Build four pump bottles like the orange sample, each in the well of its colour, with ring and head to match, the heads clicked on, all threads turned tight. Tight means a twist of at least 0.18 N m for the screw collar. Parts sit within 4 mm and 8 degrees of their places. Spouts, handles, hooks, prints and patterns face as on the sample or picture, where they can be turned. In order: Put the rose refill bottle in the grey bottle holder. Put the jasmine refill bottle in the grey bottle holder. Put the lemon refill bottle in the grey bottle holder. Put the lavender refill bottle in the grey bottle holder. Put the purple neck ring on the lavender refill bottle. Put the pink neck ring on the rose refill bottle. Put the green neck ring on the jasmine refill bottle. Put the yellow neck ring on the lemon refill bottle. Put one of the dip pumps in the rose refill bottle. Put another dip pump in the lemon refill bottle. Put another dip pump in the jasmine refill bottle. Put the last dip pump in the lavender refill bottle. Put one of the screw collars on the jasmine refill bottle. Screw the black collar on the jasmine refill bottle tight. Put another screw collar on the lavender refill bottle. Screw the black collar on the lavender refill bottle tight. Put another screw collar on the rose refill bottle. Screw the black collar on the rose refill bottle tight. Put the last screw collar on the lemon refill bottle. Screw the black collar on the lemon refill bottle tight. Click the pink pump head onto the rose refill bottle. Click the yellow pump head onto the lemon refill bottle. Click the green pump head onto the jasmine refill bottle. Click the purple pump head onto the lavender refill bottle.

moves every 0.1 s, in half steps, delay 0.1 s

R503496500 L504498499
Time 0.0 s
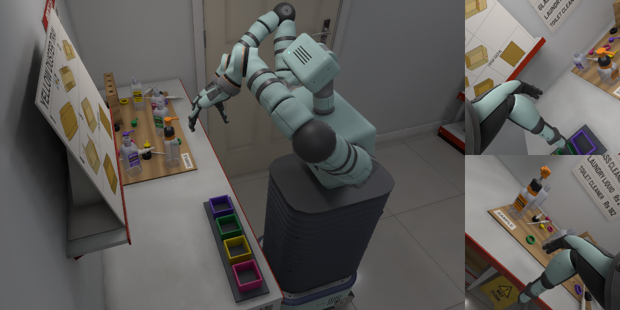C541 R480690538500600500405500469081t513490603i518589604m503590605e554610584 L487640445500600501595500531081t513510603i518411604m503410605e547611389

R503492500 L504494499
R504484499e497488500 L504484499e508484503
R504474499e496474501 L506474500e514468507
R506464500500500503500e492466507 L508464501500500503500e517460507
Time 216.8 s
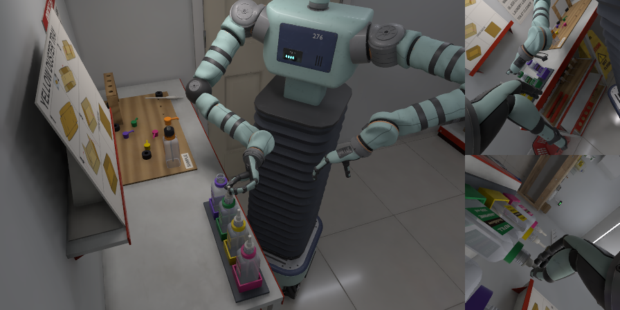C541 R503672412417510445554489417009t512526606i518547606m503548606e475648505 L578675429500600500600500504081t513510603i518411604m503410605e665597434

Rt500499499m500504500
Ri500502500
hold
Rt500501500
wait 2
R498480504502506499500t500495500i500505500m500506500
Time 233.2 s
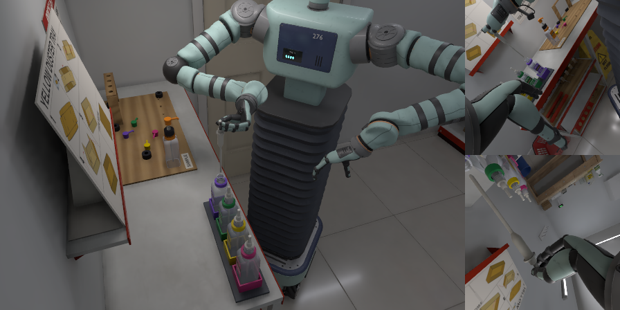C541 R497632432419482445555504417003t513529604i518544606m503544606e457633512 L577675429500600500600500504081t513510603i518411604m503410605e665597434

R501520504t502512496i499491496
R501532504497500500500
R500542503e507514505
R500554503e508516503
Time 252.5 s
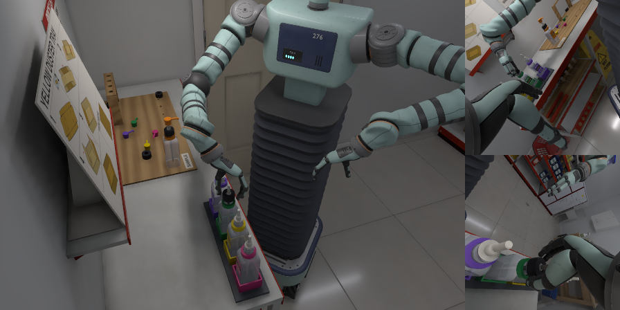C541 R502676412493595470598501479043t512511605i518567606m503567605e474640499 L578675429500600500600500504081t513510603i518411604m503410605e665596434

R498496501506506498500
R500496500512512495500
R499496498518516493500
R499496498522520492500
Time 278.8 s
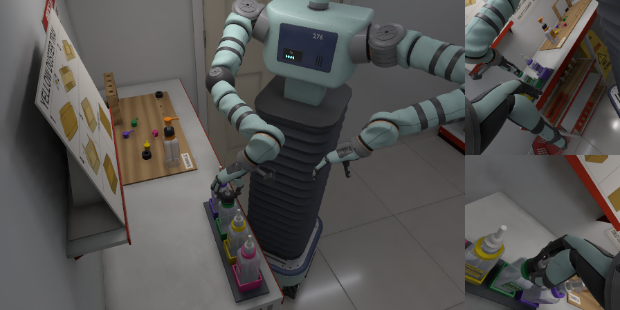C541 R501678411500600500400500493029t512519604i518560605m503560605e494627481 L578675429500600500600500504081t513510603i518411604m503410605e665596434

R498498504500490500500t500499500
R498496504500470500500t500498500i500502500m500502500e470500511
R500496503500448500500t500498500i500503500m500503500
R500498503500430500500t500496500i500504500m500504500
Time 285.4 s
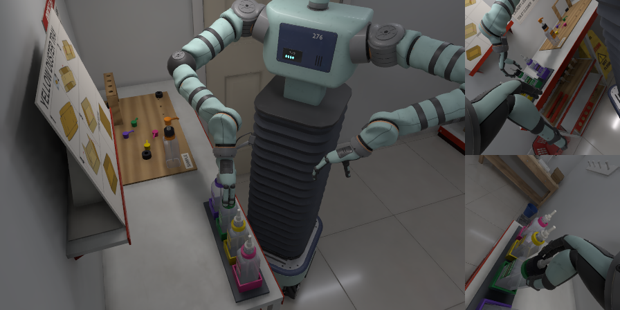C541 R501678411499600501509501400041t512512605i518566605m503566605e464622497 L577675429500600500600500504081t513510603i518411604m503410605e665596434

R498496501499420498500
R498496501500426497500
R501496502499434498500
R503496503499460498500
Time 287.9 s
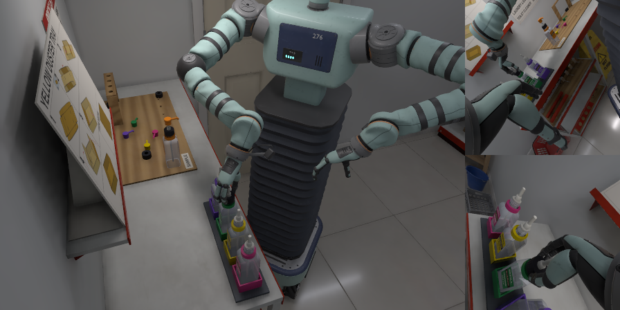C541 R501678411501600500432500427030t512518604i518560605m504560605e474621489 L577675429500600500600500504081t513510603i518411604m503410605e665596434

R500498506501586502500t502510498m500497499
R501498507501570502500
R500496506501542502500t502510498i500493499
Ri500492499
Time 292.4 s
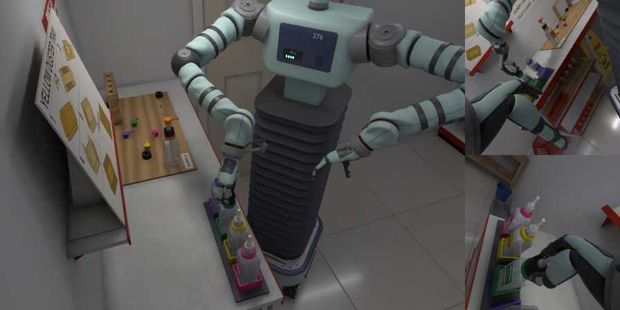C541 R501678411500600500458500409027t512520604i516559606m503558605e468618492 L578675429500600500600500504081t513510603i518411604m503410605e665596434

R498496504500524500500
R500496503501524502500
R500498503501524502500
R500498503500522500500
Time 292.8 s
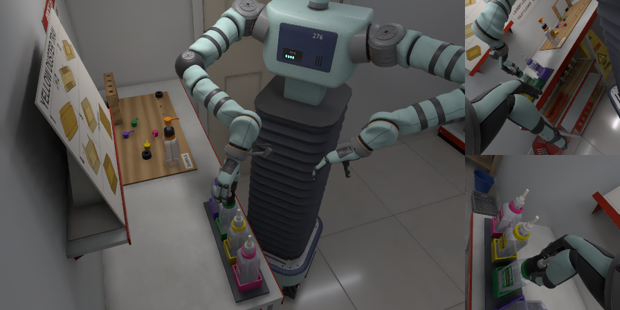C541 R501678411500600500441500419027t512520604i516559606m503558605e472619490 L577675429500600500600500504081t513510603i518411604m503410605e665596434

R500496503500522500500
R498496504500524500500
R498496504498524501500
R500496503498524501500e521494484
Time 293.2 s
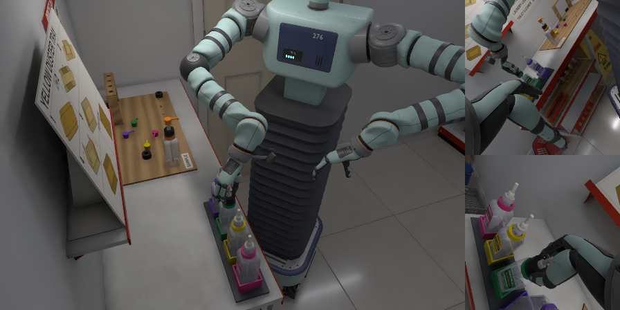C541 R501678411500600500428500431027t511520604i516559606m503558605e475619488 L578675429500600500600500504081t513510603i518411604m503410605e665596434

R500496503500524500500
R498498504500524500500
R498496504500524500500
R500496503500524500500
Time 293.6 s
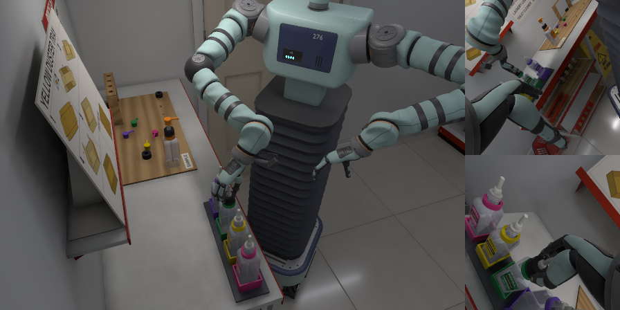C541 R501679411500600500417500445026t508520604i517559605m503558605e479619485 L578675429500600500600500504081t513510603i518411604m503410605e665597434

R498496504500524500500
R498496504500514500500t510530489m501489496
hold
R500496506500502500500
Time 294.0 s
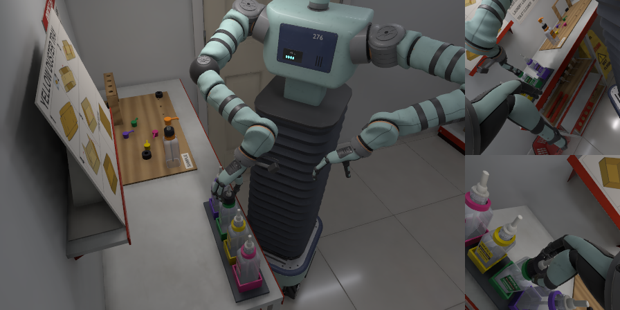C541 R501679411500600500409500458026t506520604i517558605m503559605e483619483 L578675429500600500600500504081t513510603i518411604m503410605e665596434

Rt512530489
hold
Rt510523493i500484495m500492497
Rt503508499i500494499m500497499
Rt499500500i500501500m500501500
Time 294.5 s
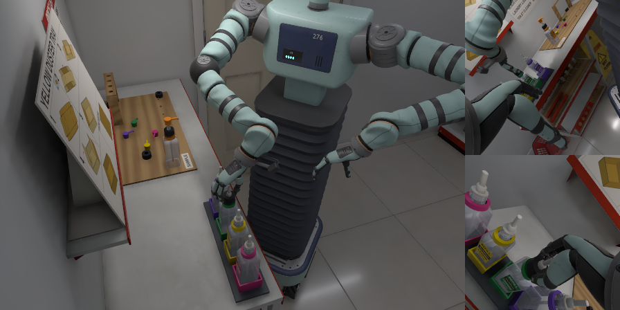C541 R501678411500600500409500458027t507520604i518558606m503559605e483619483 L578675429500600500600500504081t513510603i518411604m503410605e665596434

Rt499499500
Rt500499500i499502500m500502500
Rt501498500i499502500m500502500
Rt502494500i499506500m500506500
Rt505493500i500508500m500507500
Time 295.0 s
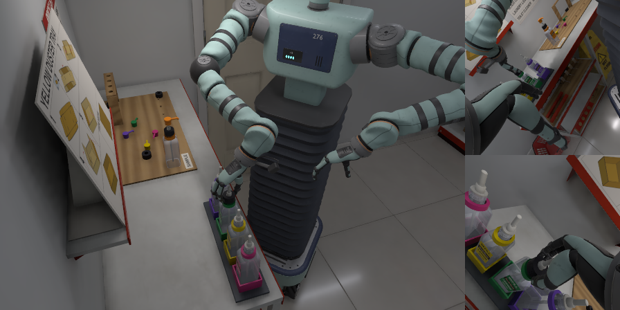C541 R501678411500600500409500458032t506517604i518561606m503561605e483619483 L578675429500600500600500504081t513510603i518411604m503410605e665596434

Rt505496500i500505500m500504500
Rt504499500i500502500
Rt503501500i500499500
hold
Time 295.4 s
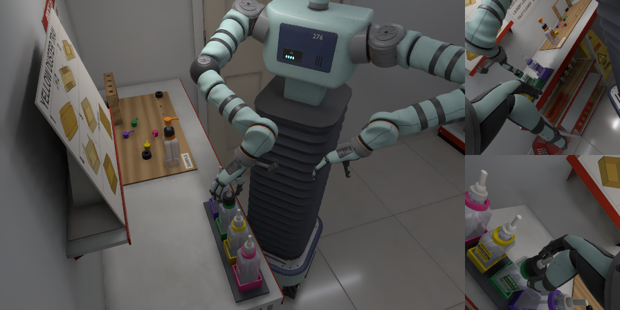C541 R501678411500600500409500458043t511512604i517567606m503567605e483619483 L578675429500600500600500504081t513510603i518411604m503410605e665597434

hold
R498498501500474500500
R498498501500446500500
R498496504499434498500
R498496504499434498500
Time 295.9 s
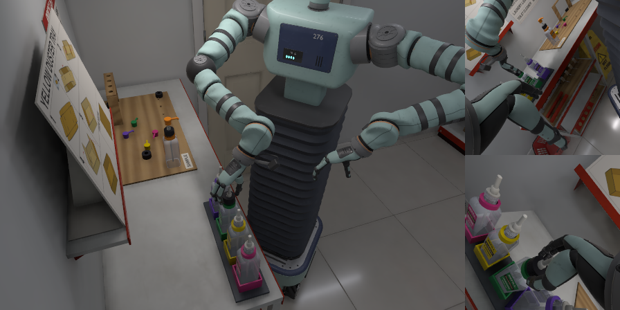C541 R501679411499600501419500441042t512512604i517566606m503567605e478619486 L578675429500600500600500504081t513510603i518411604m503410605e665597434

R498498504500458500500
R500498503500486500500
hold
hold
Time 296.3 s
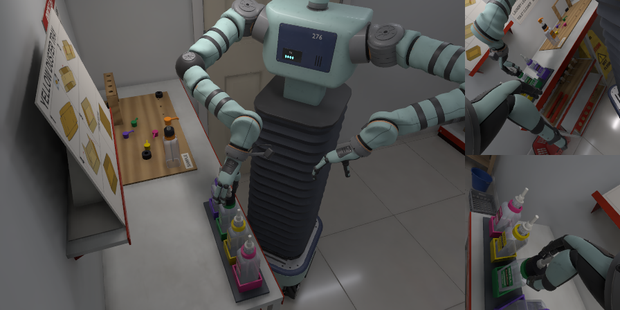C541 R501679411499600500442500418042t512512604i517566606m503567605e472619490 L577675430500600500600500504081t513510603i518411604m503410605e665596434

hold
R498496504
R497496505
hold
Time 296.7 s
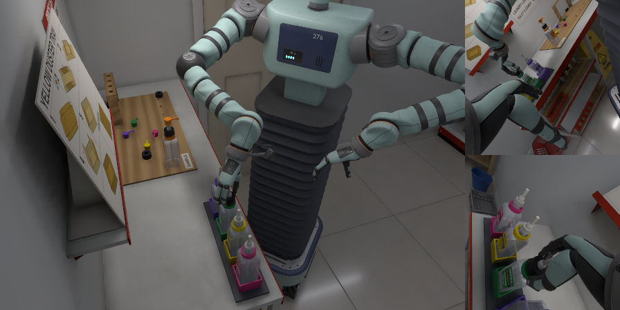C541 R501679411499600500442500419042t512512604i517566606m503567605e472619490 L578675429500600500600500504081t513510603i518411604m503410605e665596434

R498496504
hold
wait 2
Rt500505500i500494499m500495500
R498496501
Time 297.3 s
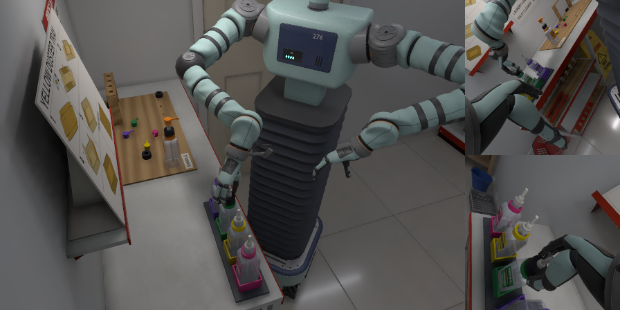C541 R501678411500600500442500419042t512512604i517566606m503566605e471619490 L578675429500600500600500504081t513510603i518411604m503410605e665596434

R500496500i500494500m500495500
R501496502500502500500t500504500i500496500m500495500
Rt500499500i500501500m500495500
R500496503499502498500m500495500
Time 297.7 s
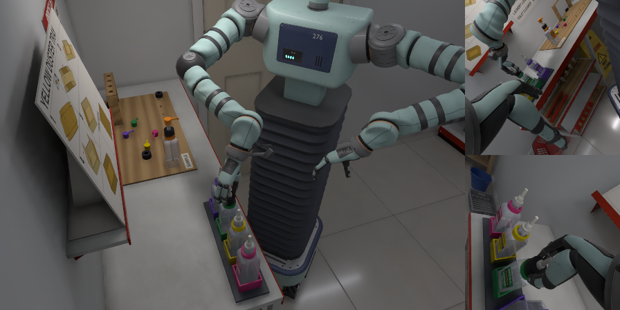C541 R501678411499600500441500419032t512516604i517561605m503560605e472619490 L577675429500600500600500504081t513510603i518411604m503410605e665596434

R500498503499504498500m500495500
R500498503500508500500t501506499i500496499m500499499
R498496504500514500500t501515498i500491499m500498499
R500496503500520500500t502517497i500490499e516494488
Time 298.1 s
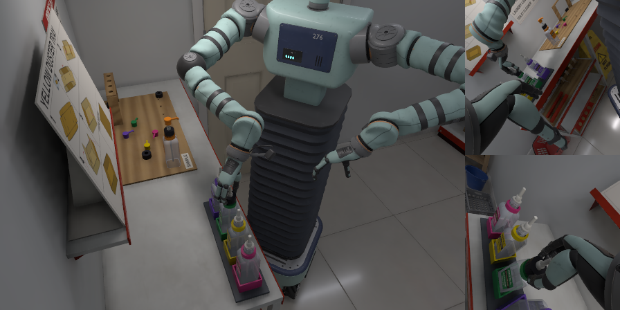C541 R501678411500600500437500422031t512516604i517560605m503557605e472619489 L577675429500600500600500504081t513510603i518411604m503410605e665596434

R500496503498524501500t501516497i500491499m500496499
R500496503498524501500t502517496i500488497m500494498
R500498503500524500500t504520495i499486496m500492497
R498498504500524500500t506523493i499485495m500491497
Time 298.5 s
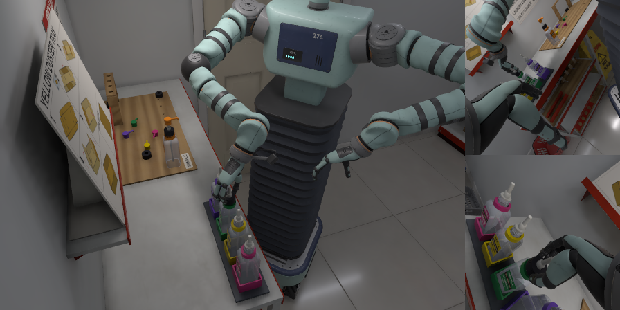C541 R502678411500600500425500434027t510519604i518559605m503558605e476619487 L578675429500600500600500504081t513510603i518411604m503410605e665596434

R498498504500524500500t507526492i499484495
R498496504500526500500t509529490i499482494m501490496
R500496503500526500500
R500498503500524500500t511528490
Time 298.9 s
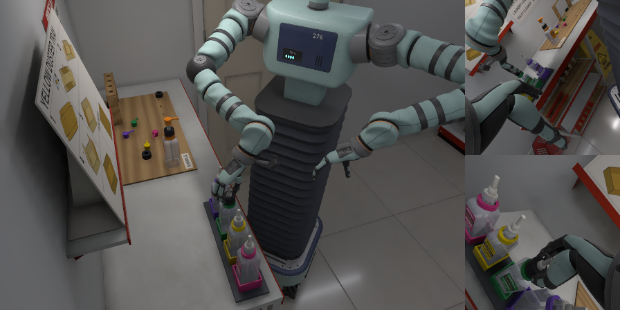C541 R501678411500600500414500450026t507519604i519558605m504558605e480619485 L577675429500600500600500504081t513510603i518411604m503410605e665596434

R500496503500524500500t513528490
R498496504500524500500
R498496504500516500500t515528490m499489496
hold
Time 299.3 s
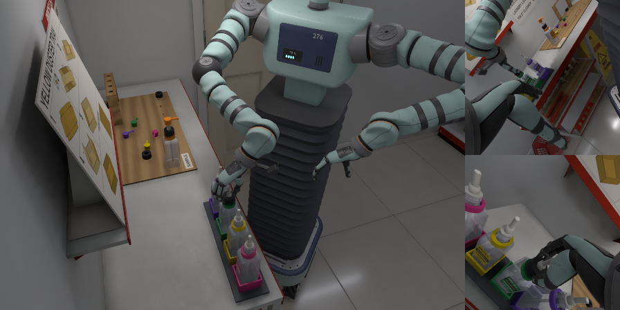C541 R501678411500600500407500464026t506520604i519557605m505558605e484619483 L578675429500600500600500504081t513510603i518411604m503410605e665596434

Rt516528489
hold
Rt513522493i498487496m500491497
R500496503t504508499i499495499m500497499
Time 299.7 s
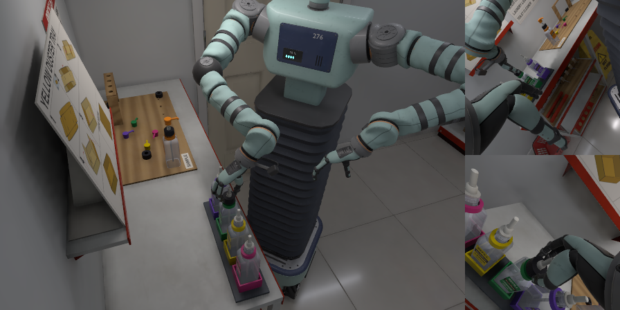C541 R501678411500600500406500465025t507520603i519558605m503558605e485619482 L577675429500600500600500503081t513510603i518411604m503410605e665596434

Rt499499500i500501500m501501500
Rt499499500i500501500m501502500
Rt500498500i500502500m501503500
Rt501498500i500502500m500503500
Rt502494500i499506500m500506500
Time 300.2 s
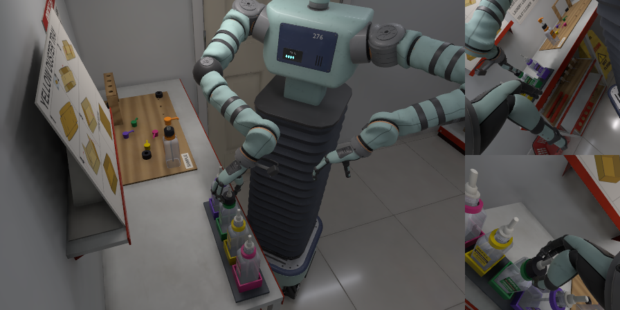C541 R501678411500600500406500466031t505517604i520560605m504560605e485619482 L578675429500600500600500504081t513510603i518411604m503410605e665596434

Rt505494500i499508500
Rt506496501i499506500
Ri499502500
Rt504500501
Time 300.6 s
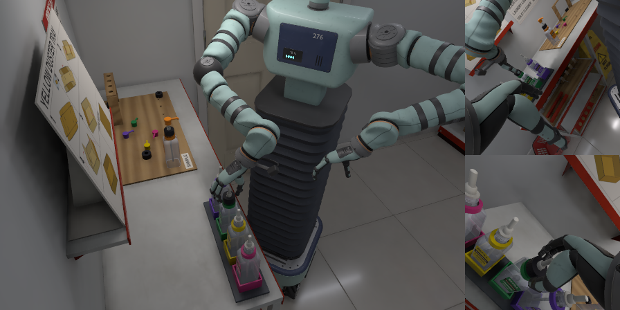C541 R501678411500600500406500466042t510512604i519567605m504566605e485619482 L578675429500600500600500504081t513510603i518411604m503410605e665596434

Rt502501500
hold
hold
Re504516502
R500498503e509548511
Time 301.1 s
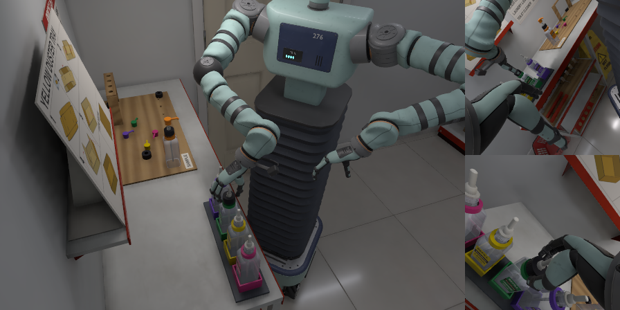C541 R501678411500600500406500466041t512513604i518566605m504566605e485619482 L578675429500600500600500504081t513510603i518411604m503410605e665596434

Re517570517
R498498504e527574519
Re536568519
Re543562518
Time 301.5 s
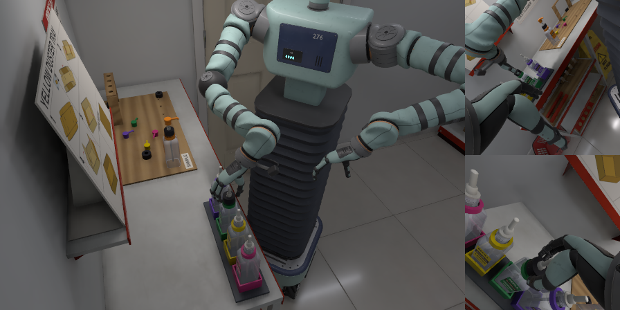C541 R501678411500600500406501466041t512513604i518566605m504566605e489632486 L577675429500600500600500504081t513510603i518411604m503410605e665597434

Re550556518
Re553546515
Re554538514
Re549528510
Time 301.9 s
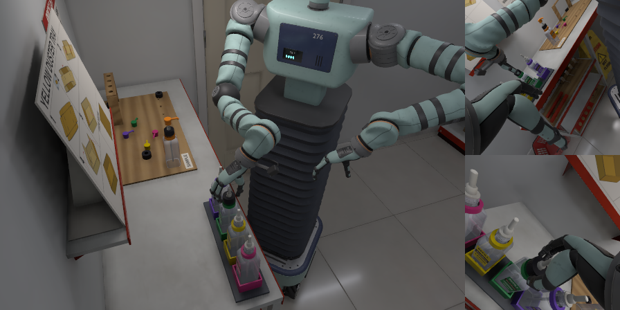C541 R501678411501600500406501466041t512513604i518566605m504566605e499644489 L578675429500600500600500504081t513510603i518411604m503410605e665596434

hold
hold
R498498504
hold
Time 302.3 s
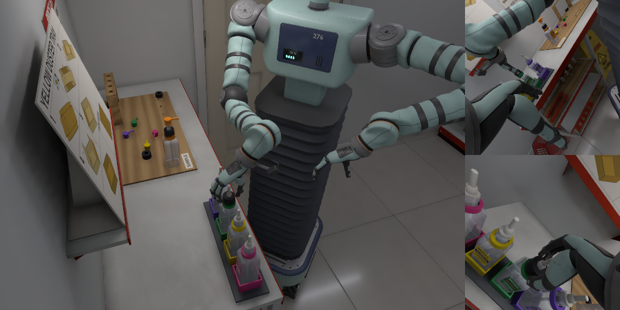C541 R501678411500600500406500466041t512513604i518566605m504566605e505648491 L578675429500600500600500504081t513510603i518411604m503410605e665596434

Rt501499500m500501500
R500480503
R500458503e498486491
R500452503501500502500e491480487
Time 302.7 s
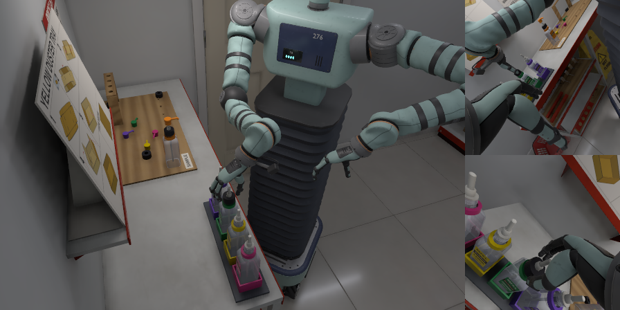C541 R501676411500600500406500466042t513512604i518566605m504567605e505648491 L577675429500600500600500504081t513510603i518411604m503410605e665596434

R497458505501498502500e487482488
R484464512507492502500e475484493
R465466520512486505500e462488499
R442470534514484507500e455502513
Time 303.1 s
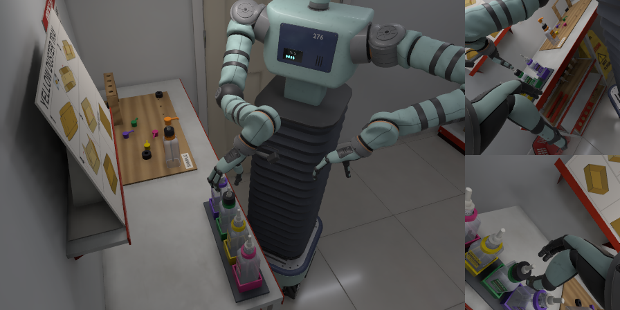C541 R499667412498600504408500462042t513512604i518566605m504567605e501645489 L578675429500600500600500504081t513510603i518411604m503410605e665596434

R422472550514484507500e450516528
R412474558512486505500e447520536
R411480562511488506500e446520539
R412482564511490506500e447518543
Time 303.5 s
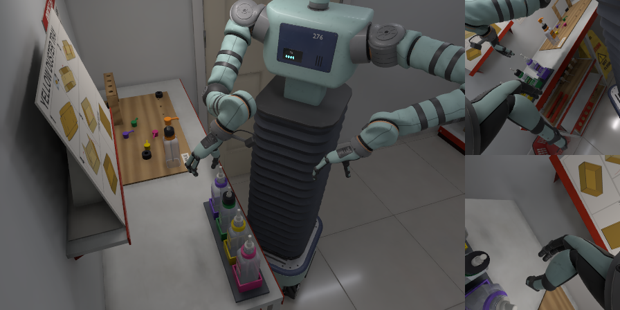C541 R482662423493599513413500451042t513512604i518566605m504567605e490648495 L577675429500600500600500503081t513510603i518411604m503410605e665596434

R413482565510490505500e453518544
R416486568508490506500e453516549
R417488570508492506500e448512553
R419488571508492506500e445504556
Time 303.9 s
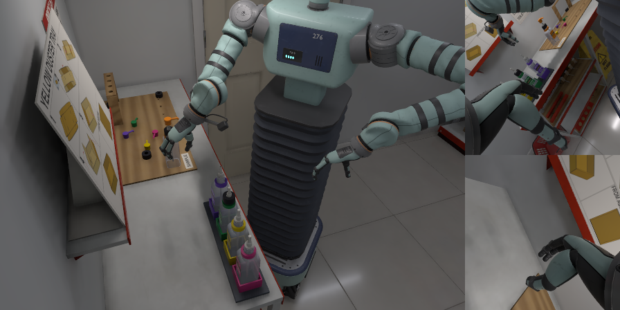C541 R463659438487597518417499444042t513512604i518566605m504567605e479652506 L578675429500600500600500504081t513510603i518411604m503410605e665596434

R421490574508492506500e445502562
R421490577507492505500e444496567
R424492577508492503500e445492574
R427492580507492505500
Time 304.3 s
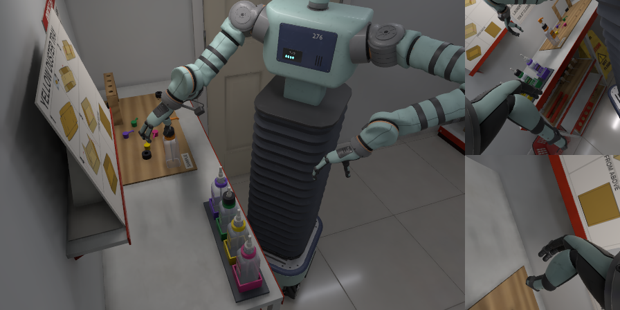C541 R445657455482596523421499439042t513512604i518566605m504567605e467653520 L577675429500600500600500504081t513510603i518411604m503410605e665596434

R429492583507492505500
R431494585507492505500
R435496586505492506500
R437496589505492506500
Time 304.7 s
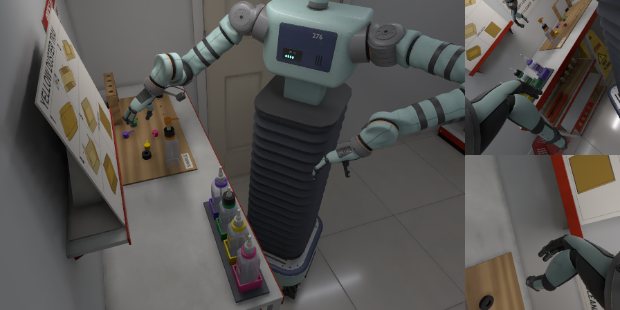C541 R429656473477594526425500434042t513512604i518566605m504567605e457650540 L577675430500600500600500504081t513510603i518411604m503410605e665596434

R440498590507494505500
R443500590507494505500
R444500591505492506500
R447500594507492508500
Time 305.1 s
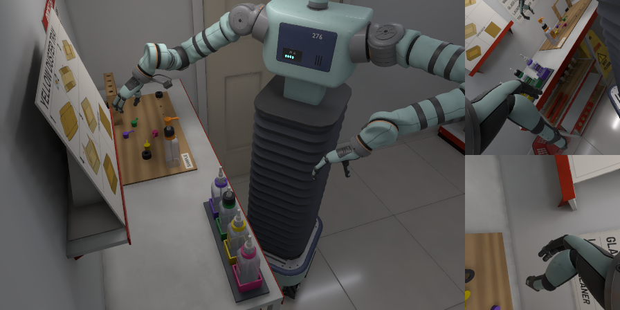C541 R415656493471592528429500429042t513512604i518566605m504567605e453645562 L577675430500600500600500504081t513510603i518411604m503410605e665596434

R450502597507492508500
R452504597505492506500
R456506599505492506500
R459508599507492508500
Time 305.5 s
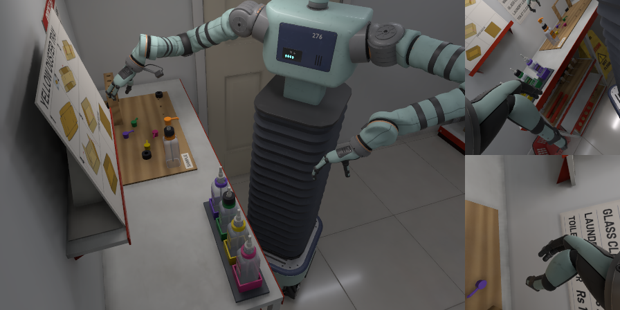C541 R404657515465589530435500424042t513512604i518566605m504567605e456641583 L577675430500600500600500504081t513510603i518411604m503410605e665596434

R462510600507494508500
R466512601505494506500e547504560
R468514603505492506500e550506554
R470516603507490508500
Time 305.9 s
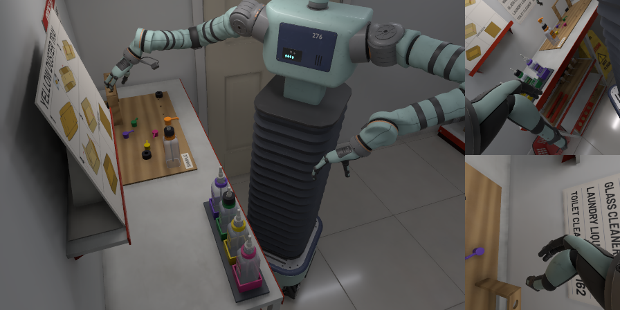C541 R395660537459586531439500421042t513512604i518566605m504567605e466640599 L577675430500600500600500504081t513510603i518411604m503410605e664597434

R473520603508490509500
R475524602506492510500
R479526601505492509500
R481532599507490508500
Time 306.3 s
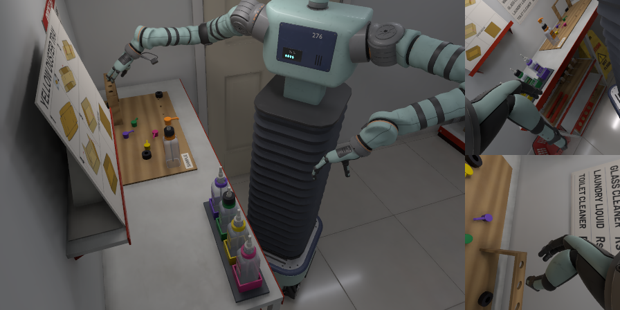C541 R389665560452582531445499416042t513512604i518566605m504567605e477639609 L577675430500600500600500504081t513510603i518411604m503410605e664596434

R482538598506488510500
R488548593508488512500e538508520
R490558586508486512500e532510512
R492570570506486513500
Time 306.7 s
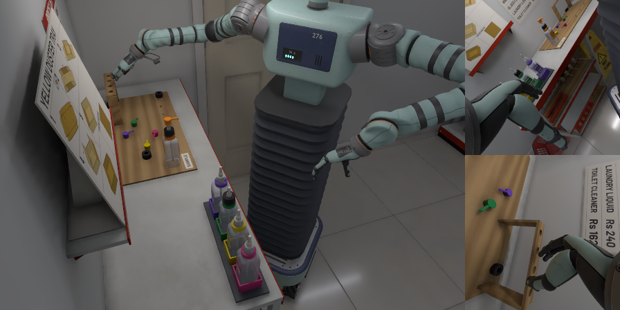C541 R385676582443577530453500412042t513512604i518566605m504567605e486639616 L577675430500600500600500504081t513510603i518411604m503410605e664597434

R495576552506486513500
R498584531506488510500
R501592513505494506500
R501582502503496503500
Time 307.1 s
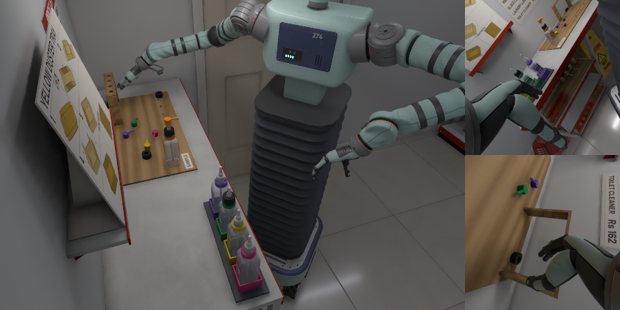C541 R384694592434570527462499408042t513512604i518566605m504567605e489643614 L577675430500600500600500504081t513510603i518411604m503410605e664597434

R502562499501498502500
R502538499
hold
hold
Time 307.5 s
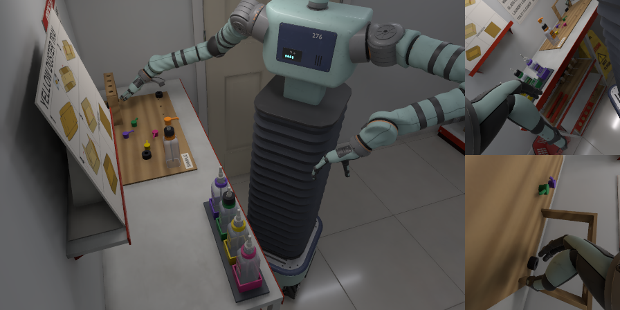C541 R384707592433570527462499407042t513512604i518566605m504567605e489652607 L577675430500600500600500504081t513510603i518411604m503410605e664597434

hold
hold
R502498499
R503498495
R503496495
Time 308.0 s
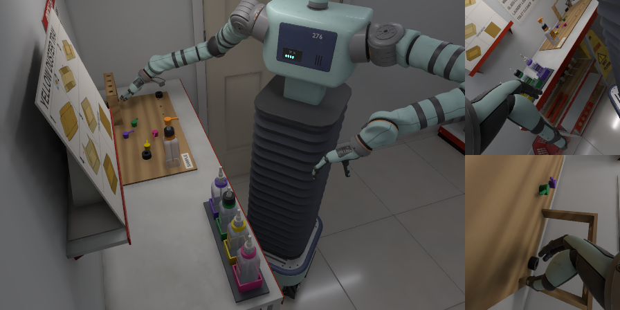C541 R384707592433570527462500407042t513512604i518566605m504567605e489652607 L577675430500600500600500504081t513510603i518411604m503410605e664597434

hold
hold
R500512497
R496524493
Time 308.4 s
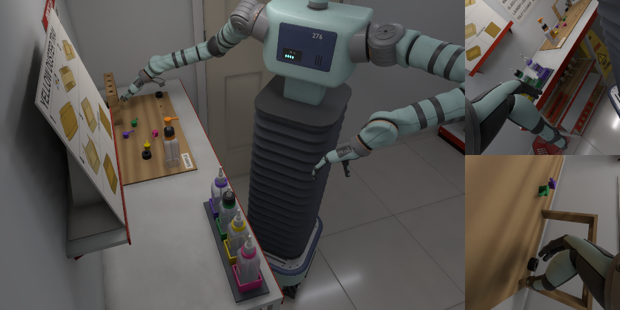C541 R384706591433570527462500407042t513512604i518566605m504567605e489652607 L577675430500600500600500504081t513510603i518411604m503410605e664597434

R489520481
R484512469
R478506466
R472500468
